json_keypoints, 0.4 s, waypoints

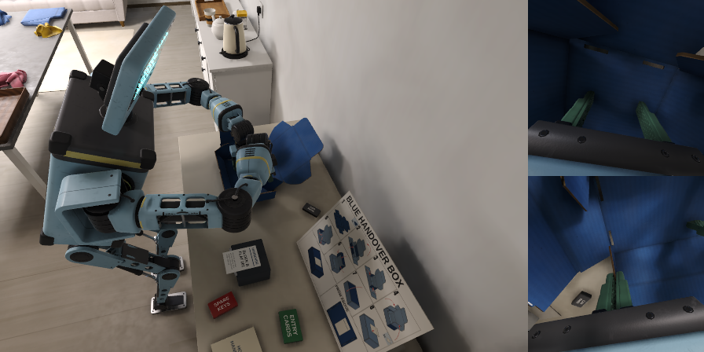R 581 -43 92, 25 0 -97, -4 100 -1, 4. L 507 116 15, 0 -1 -100, 100 5 0, 70. Base. Camera 335 -793 997, 19 63 -75, 97 -25 3
{"right": {"points": [551.0, -43.7, 208.0, 581.7, -54.9, 91.9, 580.7, -31.4, 91.7]}, "left": {"points": [506.6, 117.0, 134.9, 551.9, 118.5, 14.9, 461.6, 114.2, 14.9]}, "base": [0.0, 0.0, 0.000]}

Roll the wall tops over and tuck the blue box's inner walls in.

{"right": {"points": [509.8, -44.9, 192.4, 548.8, -55.3, 78.6, 547.5, -29.7, 78.7]}, "left": {"points": [506.8, 118.8, 128.8, 552.5, 121.2, 9.1, 462.5, 115.9, 8.5]}, "base": [0.1, 0.0, 0.000]}
